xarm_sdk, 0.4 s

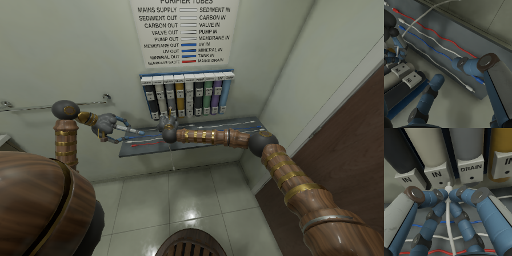R 728 373 1000, 79 46 -40, -5 -60 -80, 8, tips 0 -13 178, 14 2 178, -2 14 179, -14 0 179. L 510 518 1046, 43 -36 -83, -89 -5 -45, 25, tips 0 22 179, 146 0 158, 0 -22 179, -146 0 158. Base. Head 15 44. Camera 115 26 1586, 69 19 -70, 26 -97 0
right.set_servo_cartesian([728.3, 372.9, 1000.2, -116.9, -26.7, -46.6])
right.set_gripper_position(34)
right.move_thumb(0.0, -13.3, 178.3)
right.move_index(13.9, 2.0, 178.5)
right.move_middle(-1.8, 14.1, 178.6)
right.move_ring(-13.8, -0.3, 178.7)
left.set_servo_cartesian([509.9, 518.1, 1045.7, -151.5, -19.9, -97.4])
left.set_gripper_position(110)
left.move_thumb(0.0, 22.4, 179.2)
left.move_index(146.0, 0.0, 157.6)
left.move_middle(0.2, -22.4, 179.0)
left.move_ring(-145.7, 0.0, 157.8)
base.move(0.0, 0.0, 0.0)
head.move(15.1, 43.9)

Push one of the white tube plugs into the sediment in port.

right.set_servo_cartesian([740.0, 377.9, 1002.3, -117.0, -26.7, -44.6])
right.set_gripper_position(0)
right.move_thumb(0.0, 0.2, 170.1)
right.move_index(-7.5, 0.3, 165.2)
right.move_middle(0.0, -7.0, 165.4)
right.move_ring(7.3, -0.1, 165.6)
left.set_servo_cartesian([509.9, 518.0, 1045.8, -151.5, -19.9, -97.4])
left.set_gripper_position(112)
left.move_thumb(0.0, 22.7, 178.8)
left.move_index(146.2, 0.0, 157.9)
left.move_middle(0.3, -22.9, 178.8)
left.move_ring(-145.4, 0.0, 157.6)
base.move(0.1, 0.0, 0.0)
head.move(15.0, 43.9)
